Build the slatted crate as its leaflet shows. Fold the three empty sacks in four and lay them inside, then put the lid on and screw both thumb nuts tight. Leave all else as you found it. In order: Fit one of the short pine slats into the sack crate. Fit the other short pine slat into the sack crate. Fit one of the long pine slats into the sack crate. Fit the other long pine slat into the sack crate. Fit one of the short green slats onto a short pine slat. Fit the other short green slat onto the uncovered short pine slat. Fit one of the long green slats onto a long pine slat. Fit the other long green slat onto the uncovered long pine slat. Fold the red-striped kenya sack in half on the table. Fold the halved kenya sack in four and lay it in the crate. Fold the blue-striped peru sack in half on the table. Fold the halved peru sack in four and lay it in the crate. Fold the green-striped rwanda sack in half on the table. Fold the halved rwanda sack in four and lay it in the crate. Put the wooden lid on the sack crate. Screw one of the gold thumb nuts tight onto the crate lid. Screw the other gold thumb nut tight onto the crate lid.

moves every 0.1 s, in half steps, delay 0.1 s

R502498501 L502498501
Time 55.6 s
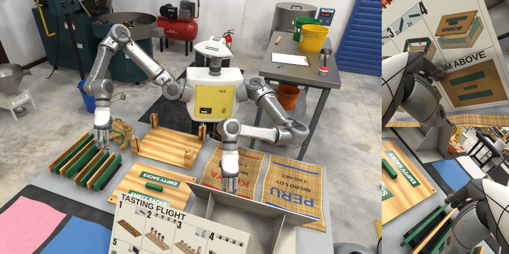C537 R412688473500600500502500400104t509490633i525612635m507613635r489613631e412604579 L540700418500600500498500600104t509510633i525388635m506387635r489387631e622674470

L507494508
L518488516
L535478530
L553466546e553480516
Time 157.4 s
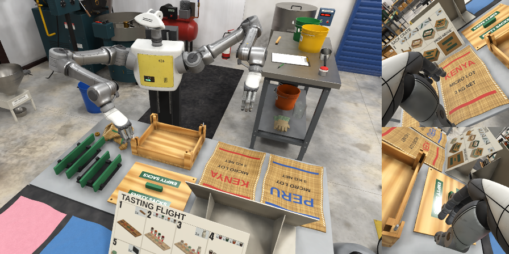C537 R428689476500600501583500444022t515532634i525569635m506570635r489570631e345623559 L574662517499600500527500596104t509510633i525388635m506387635r489387631e595602638

R462526461499458502500
R475532470500456503500
R492544481500460503500
R512554491498464503500
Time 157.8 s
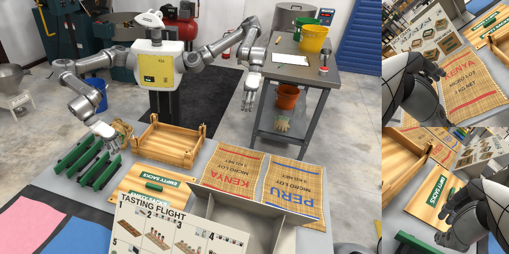C537 R416695462500600501594500465022t515532634i525569635m506570635r489570631e348635553 L574662517499600500527500596104t509510633i525388635m506387635r489387631e594602638

R531558506496470502500
R548556522
R560550537498478503500
R569538545
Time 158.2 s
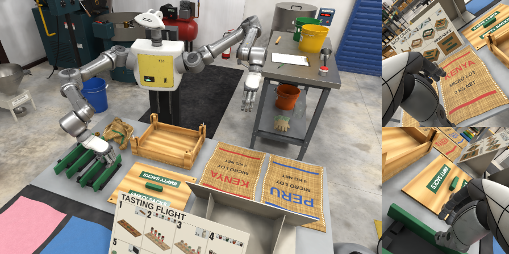C537 R410707455501600501595500470022t515532634i525569635m506570635r489570631e355645549 L574662517499600500527500596104t509510633i525388635m506387635r489387631e594602638

R574530552496476502500
R578522556
R578516556
R578510553e589536467
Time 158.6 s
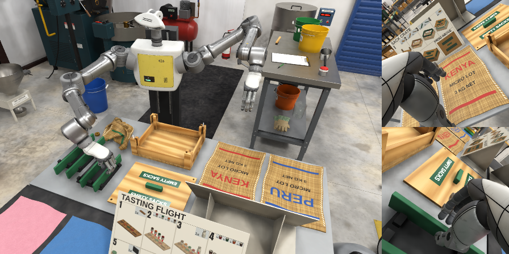C537 R410716454500600501595500470022t515532634i525569635m506570635r489570631e357650548 L574662517499600500527500596104t509510633i525388635m506387635r489387631e594602638

R578504553e589530467
R580498554e587530469
Re584532469
hold
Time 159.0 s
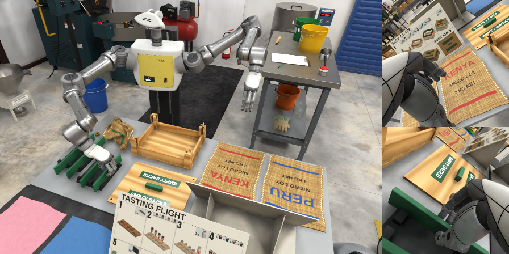C537 R410718454500600500595500469022t515532634i525569635m506570635r489570631e357651548 L574662517499600500527500596104t509510633i525388635m506387635r489387631e594602638

hold
hold
hold
R578492556498474499500
Rt501504500i500497500m500497500r500496500
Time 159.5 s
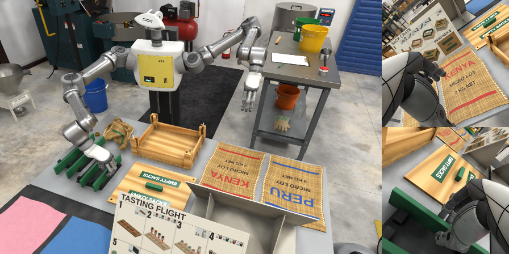C537 R410718454500600500595500469022t515532634i525569635m506570635r489570631e357651548 L574662517499600500527500596104t509510633i525388635m506387635r489387631e594603638

Rt501505500i500496500m500496500r500495500
R582490558t501505500i500496500m500496500r500494500
Rt501504500i500495500m500496500r500494500
Rt501504500i500495500m500496500r500494500
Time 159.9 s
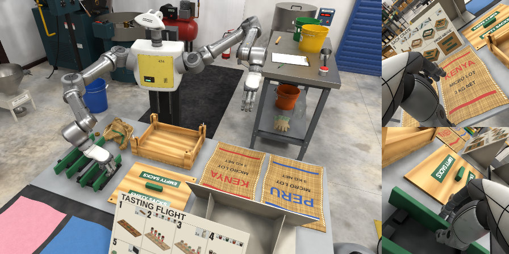C537 R410718454500600501595500469015t516535634i525566635m506566635r489566632e357652548 L574662517499600500527500596104t509510633i525388635m506387635r489387631e594603638

Rt501504500i500495500m500496500r500494500
Rt500499500i500499500m500496500r500494500
R578490556497474500500i500501500m500495500r500499499
R578492556m500495500
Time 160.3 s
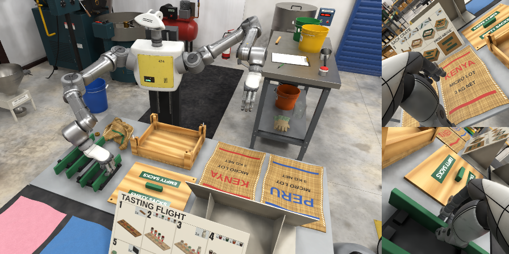C537 R410718454500600501595500470008t516537635i525562636m506561635r489560632e357652548 L574662517499600500527500596104t509510633i525388635m506387635r489387631e594603638

Rt501506498i500497499m500500499r500498499
Rt502515495i499492497m500498498r500499500
Rt503523492i498488496m500496497r500498499
R580490557t502524492i498488496m500493497r500496499
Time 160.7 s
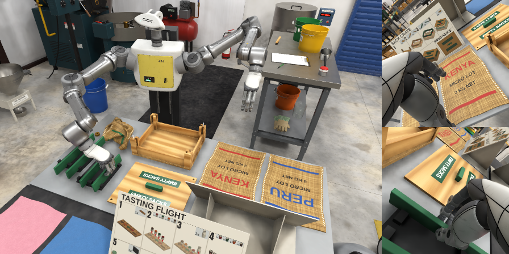C537 R410718454500600500595500470007t516538634i525561635m506560635r489559631e357652548 L574662517499600500527500596104t509510633i525388635m506387635r489387631e594603638

Rt502522492r500496498
Rt502521492i498488495
Rt502521492r500495498
Rt502521492r500496498
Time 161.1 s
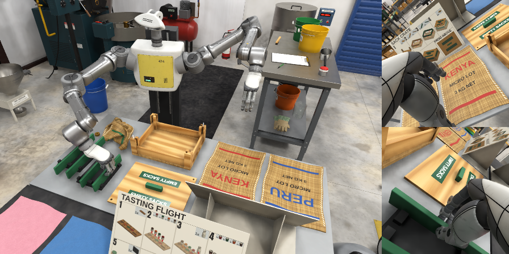C537 R410718454500600500595500470005t517539634i525560635m507560635r489559631e357652548 L574662517499600500527500596104t509510633i525388635m506387635r489387631e594603638

Rt502522492
Rt502522492
R580490554497474500500t502522492
Rt502522492
R581490555t502522492
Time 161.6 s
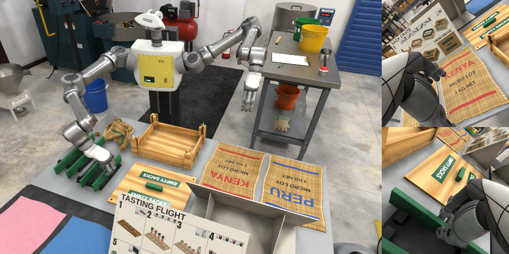C537 R410718454500600500595500470005t517539634i525560635m507560635r489559631e357652548 L574662517499600500527500596104t509510633i525388635m506387635r489387631e594603638

Rt502521492
Rt502521492
Rt502522492
R578486556t502522492
R578484556t502522492
R578480556t502521492
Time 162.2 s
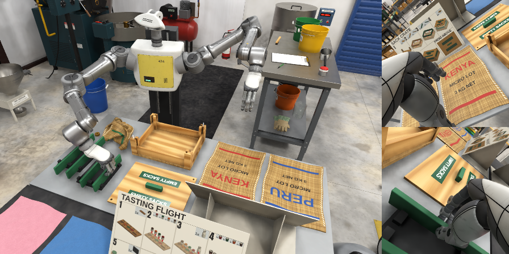C537 R410718454500600500595500470005t517539634i525560635m507560635r489559631e358652548 L574662517499600500527500596104t509510633i525388635m506387635r489387631e594603638

R580476557t502521492
R578472556t502521492
R577470557t502521492
R577462557t501521492
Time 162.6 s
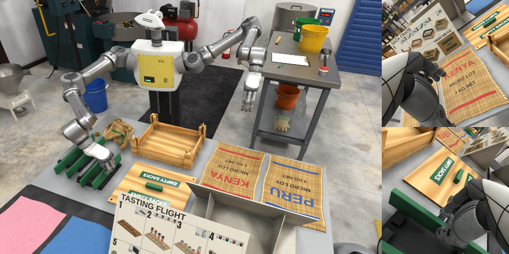C537 R410715454500600500595500470005t517539634i525560635m507560635r489559631e357650548 L574662517499600500527500596104t509510633i525388635m506387635r489387631e594603638

R576452556t501521492
R576442556t501521492e583494468
R577436557498476503500t501521492
R585436561t501521492
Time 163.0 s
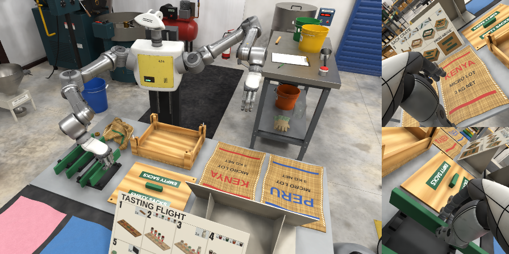C537 R410709454500600500595500470005t517539634i525560635m507560635r489559631e356646548 L574662517499600500527500596104t509510633i525388635m506387635r489387631e594603638

R594446565t501521492
R607458570500478503500t501521492
R618468576500482503500t501521492
R624474578t501521492e578504472
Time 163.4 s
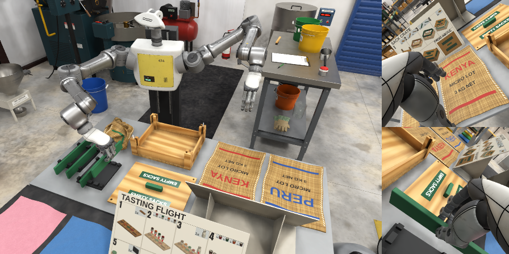C537 R415696456500600500595500470005t517539634i525560635m507560635r489559631e356639549 L574662517499600500527500596104t509510633i525388635m506387635r489387631e594602638

R622476577499484502500t501521492
R621476576499486502500t501521492
R615478574500488503500t501521492
R607480570500490503500t501521492
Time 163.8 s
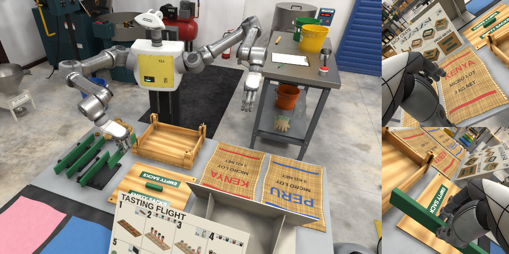C537 R432690462500600500595500470005t517539634i525560635m507560635r489559631e359633548 L574662517499600500527500596104t509510633i525388635m506387635r489387631e594603638

R604480568t501521492e580512471
R601480566499492502500t501521492e582512470
R599482562t501521492e585512472
R596490559t501521492
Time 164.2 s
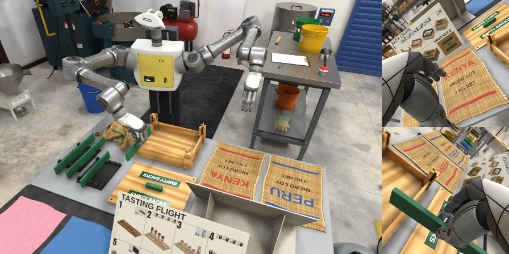C537 R449685470500600500595501470005t517539634i525560635m507560635r489559631e366628547 L574662517499600500527500596104t509510633i525388635m506387635r489387631e594602638

R594492555500494500500t501521492
R594498555500496500500t501521492
R592500554t501521492
R589500551499498502500t501521492e588528477
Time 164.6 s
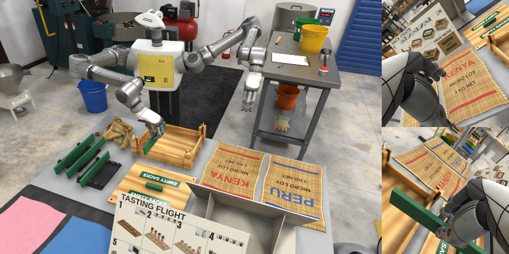C537 R467683477500600501596500470005t517539634i525560635m507560635r489559631e375624545 L574662517499600500527500596104t509510633i525388635m506387635r489387631e595603638

R589498549t501521492e590526481
R589498546t501521492e592530483
R588498543t501521492
R587498542497500500500t501521492
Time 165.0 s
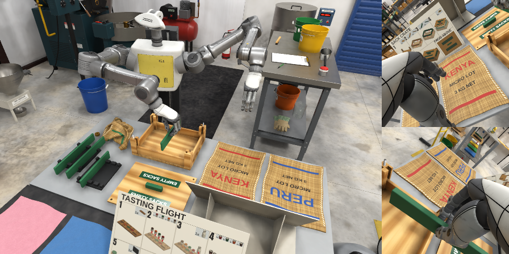C537 R485683484499600501596501471005t517539634i525560635m507560635r489559631e387620544 L574662517499600500527500596104t509510633i525388635m506387635r489387631e594603638

R585498541t501521492
R582498538t501521492
R577498534t501521492e585544495
R564506529498502499500t501521492e574546496
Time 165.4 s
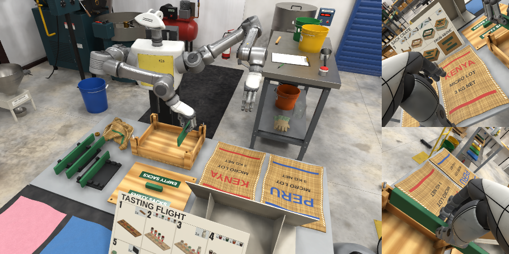C537 R503683492499600501596501471005t517539634i525560635m507560635r489559631e401619544 L574662517499600500527500596104t509510633i525388635m506387635r489387631e595602638

R546512523t501521492
R528518516t500521492
R513520510t500521492
R502520507t500521492
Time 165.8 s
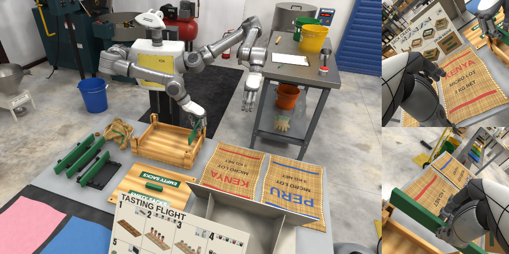C537 R514685496499600501596501470005t517539634i525560635m507560635r489559631e411619545 L575662517499600500527500596104t509510633i525388635m506387635r489387631e595602638

R499518507t500521492
R501512506t500521492
R501506506t500521492
R499502504t500521492
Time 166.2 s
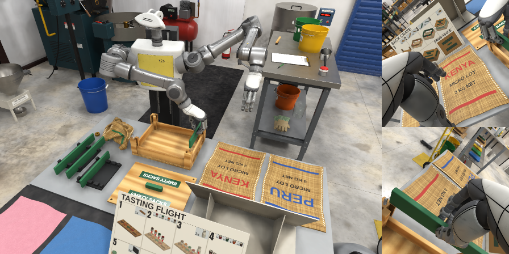C537 R515690496500600501596501470005t517539634i525560635m507560635r489559631e411622544 L575662517499600500527500596104t509510633i525388635m506387635r489387631e595602638

Rt500521492
Rt500521492
Rt500521492
Rt500521492
Rt500521492
R496498505t500521492
R495498504t500520492m499493496
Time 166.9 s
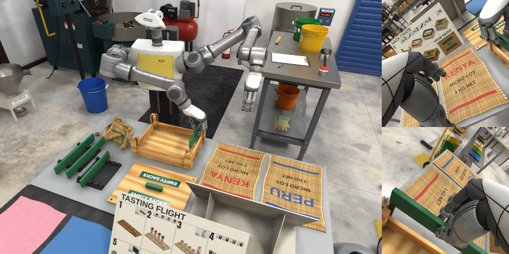C537 R515690496500600501596501470005t517539634i525560635m507560635r489559631e411622544 L575662517499600500527500596104t509510633i525388635m506387635r489387631e595602638

Rt500520492
Rt500520492
Rt500521492m500494497
Rt500521492
Rt500521492
Rt500521493
R501500506t500520493
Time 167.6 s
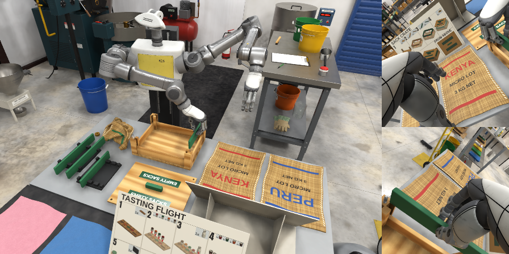C537 R514690496500600501596501470005t517539634i525560635m506560635r489558631e411622544 L575662517499600500527500596104t509510633i525388635m506387635r489387631e595602638

R501500506499500502500t500521492
R501502506t500521492
R501502506500500503500t500521492
R501502506500500503500t500521492
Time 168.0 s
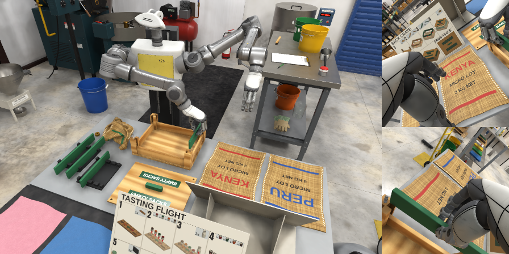C537 R514691496499600501596501471005t517539634i525560635m507560635r489558631e411623544 L575662517499600500527500596104t509510633i525388635m506387635r489387631e595602638

R501502506500498503500t500521492
R501502506500498503500t500521492
R501502508t500520492
R503502510500500503500t499520492
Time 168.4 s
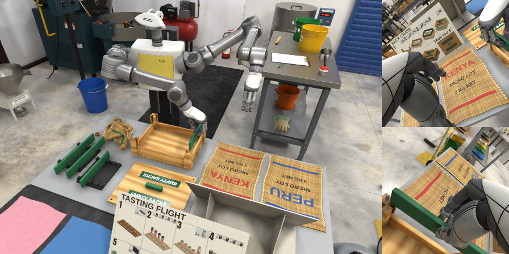C537 R514692496497600503596504472005t517539634i525560635m507560635r489558631e413624544 L575662517499600500527500596104t509510633i525388635m506387635r489387631e595602638

R503504510500498503500t499520492
Rt499520493
R500502510499498502500t499520493
Rt499520493
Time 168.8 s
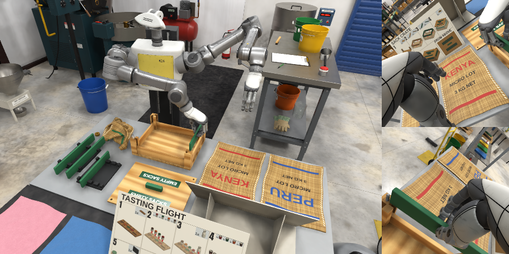C537 R515693496496600504596505473005t517539634i525560635m507560635r489558631e414625544 L575662517499600500527500596104t509510633i525388635m506387635r489387631e595602638

Rt499521492
Rt499521492
Rt499521492
Rt499520492
Rt499520493
R501498511499500502500t499520493
R501500511t499520493
Rt499521492
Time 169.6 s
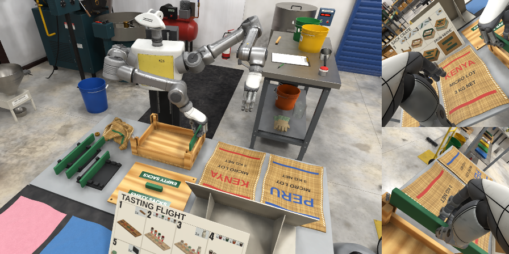C537 R515693496495600504596506473005t517539634i525560635m507560635r489558631e414625544 L575662517499600500527500596104t509510633i525388635m506387635r489387631e595602638

R499502512t499521492
R499504512498500503500t499520492
R500504510t499520493
R501504511t499520493i497488495
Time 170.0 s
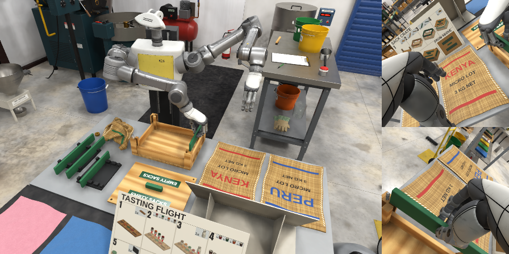C537 R515694496495600505596506472005t517539634i525560635m507560635r489558631e415625544 L575662517499600500527500596104t509510633i525388635m506387635r489387631e595602638

R501504511t499520493
R501504511t499520493
Rt499520493
Rt499520493
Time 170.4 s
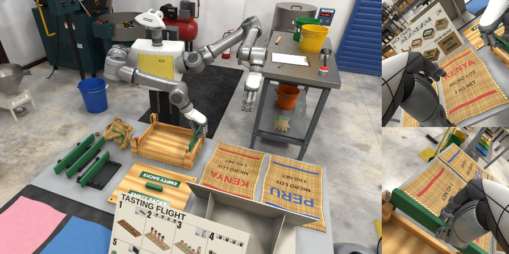C537 R515695496494600504596507472005t517539634i524560635m506560635r489558630e415626544 L575662517499600500527500596104t509510633i525388635m506387635r489387631e595602638

Rt499520493
Rt498520493
Rt498520493
Rt498520492
Rt498520492
R500500513t498520492
R500500513498498499500t498520493
Rt498520493
Rt498520493
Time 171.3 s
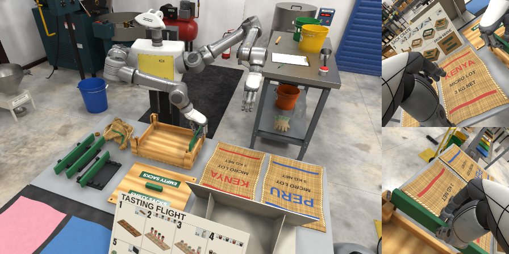C537 R515695496494600504596507473005t517539634i524560635m506560635r489558630e415626544 L575662517499600500527500596104t509510633i525388635m506387635r489387631e595602638

R501498511t498520493
R500500513t498520493
Rt497520493
R501500511t497520493
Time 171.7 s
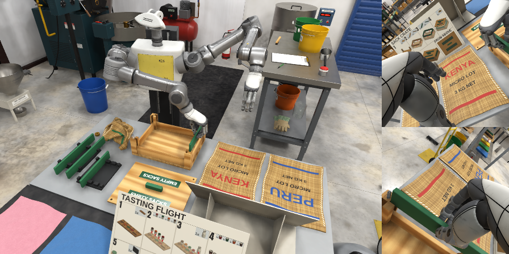C537 R515695496494600504596507473005t517539634i524560635m506560635r489558630e415626543 L575662517499600500527500596104t509510633i525388635m506387635r489387631e595602638

Rt497520492
R500500510t497520492i499488495
Rt497520492
Rt497520493
Rt497520493
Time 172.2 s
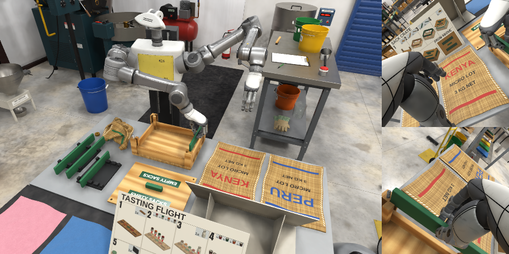C537 R515696496494600504596507473005t517539634i524560635m506560635r489558630e415626543 L575662517499600500527500596104t509510633i525388635m506387635r489387631e595602638

Rt497520492
R501500508t497520492
R501504508t497520492e528546496
R500510510t497520493
R500514510499498502500t497520493
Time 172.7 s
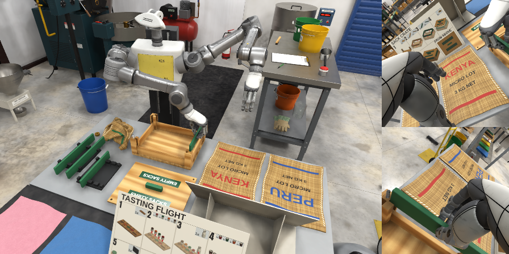C537 R515697496494600504596507473005t517539634i524560635m506560635r489558630e415626544 L575662517499600500527500596104t509510633i525388635m506387635r489387631e595602638

R498520509t496520493
R498526509t496520493
R500528510t496520493
R500524510t496520493
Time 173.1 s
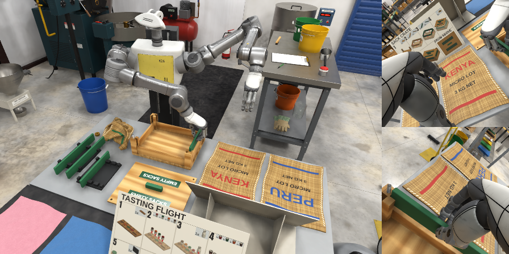C537 R515701496494600505596507473005t517539634i524560635m506559635r489558630e416629543 L575662517499600500527500596104t509510633i525388635m506387635r489387631e595603638

R501516508t496520493
R501510508t496520492
R500506510t496520492
R498504509t496520493
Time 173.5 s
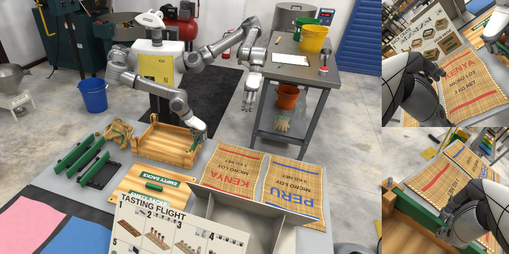C537 R515705496494600505596507473005t517539634i524560635m506559635r489558630e416631543 L575662517499600500527500596104t509510633i525388635m506387635r489387631e595603638

Rt496520493
R500498510t496520493
Rt496520493
Rt496520493
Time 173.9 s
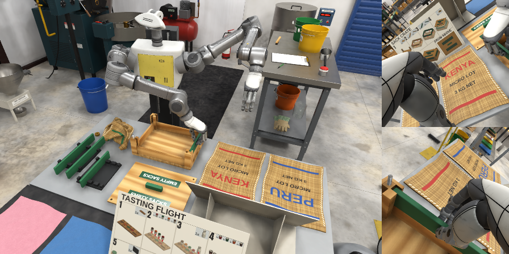C537 R515706496494600505596507473005t517539634i524560635m506559635r489558630e416632543 L575662517499600500527500596104t509510633i525388635m506387635r489387631e595603638

Rt497511497i499494498m500497499r500499499
Rt500501500i500499500m500499500r500499500
Rt500499500i500501500m500501500r500501500
hold
Rt500500499i500501499m500501499r500502500
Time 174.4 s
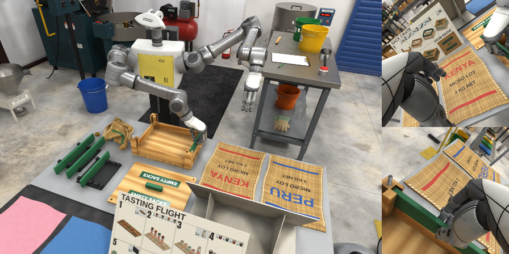C537 R515706496494600505596507473008t516536635i525561635m507560635r489559631e416632543 L575662517499600500527500596104t509510633i525388635m506387635r489387631e595603638

Rt500500499i500501500m500502500
Rt499496499i500505500m500505500r500505500
Rt499494500i500507501m500508501r500509500
Rt499496500i500506500r500509501
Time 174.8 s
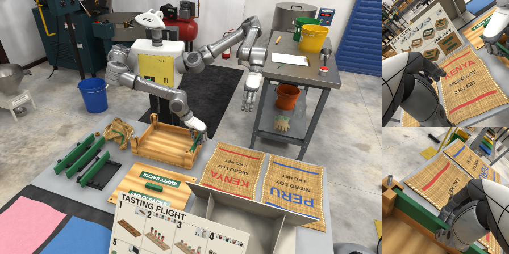C537 R515706496494600505596507473014t516534634i525565635m507564635r489562630e416632543 L575662517499600500527500596104t509510633i525388635m506387635r489387631e595603638

hold
hold
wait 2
R501494511
R501488511
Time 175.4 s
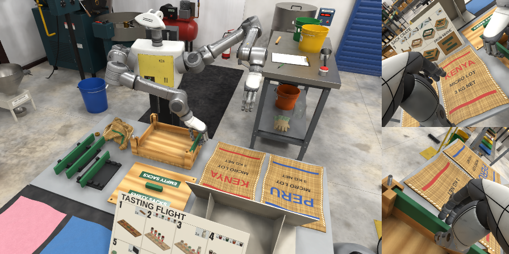C537 R515706496494600505596507473022t515531634i525569635m507569635r489570631e416632543 L575662517499600500527500596104t509510633i525388635m506387635r489387631e595603638

R500476510
R499466512
R499454512e520522500
R496446512e516514502
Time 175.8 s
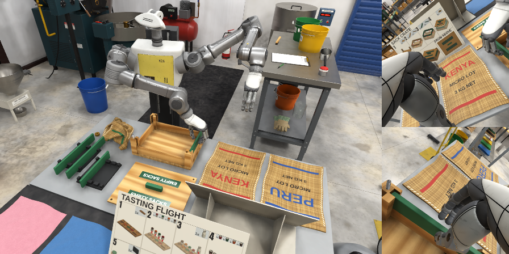C537 R515702496494600505596507473022t515531634i525569635m507569635r489570631e415630543 L575662517499600500527500596104t509510633i525388635m506387635r489387631e595603638

R479446507
R456454501
R431470492498500499500
R411486487497500498500e441538485
